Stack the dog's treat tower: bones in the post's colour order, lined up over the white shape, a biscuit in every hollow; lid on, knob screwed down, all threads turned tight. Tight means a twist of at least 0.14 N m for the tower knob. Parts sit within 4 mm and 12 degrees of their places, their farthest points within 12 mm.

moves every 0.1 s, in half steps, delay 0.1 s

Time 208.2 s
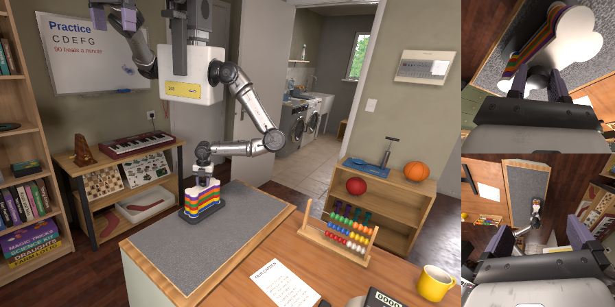C522 R419487429500600500407500538094e399473502 L474649502501600500598499481038e553585498

L500500500500586500500
L500500500500556500500
L500500500500542500500
L500500500500536500500
L500500500500524500500
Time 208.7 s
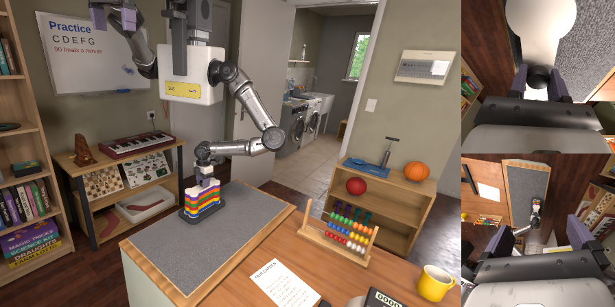C522 R419487429500600500407500538094e399473502 L474649502500600500564500423038e552580490

L500500500500516500500
hold
hold
L500500500500506500522
hold
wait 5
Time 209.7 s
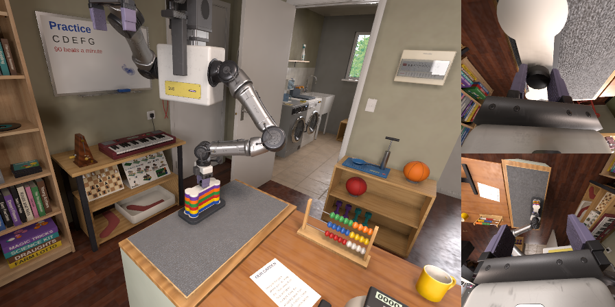C522 R419487429500600500407500538094e399473502 L474649502500600500557500418038e551580489

hold
hold
hold
L500492500500500500534
L500472500
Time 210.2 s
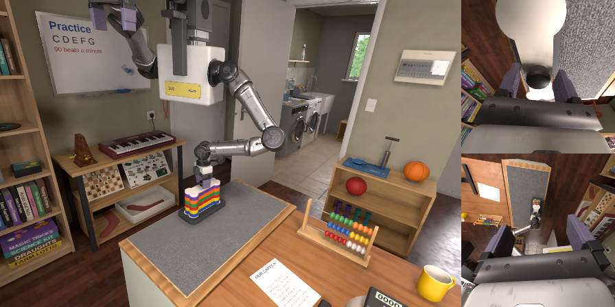C522 R419487429500600500407500538094e399473502 L474648502500600500555500416064e551580488

L497452495
L491438481
L480436459
L471444440
L469458433e477490469
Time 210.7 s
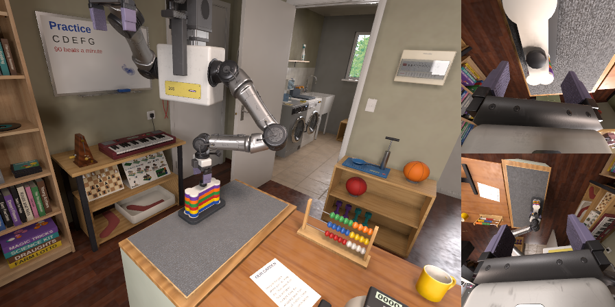C522 R419487429500600500407500538094e399473502 L472636497500600500555500416094e551576484

L476474446
L485486465
L492494483
hold
hold
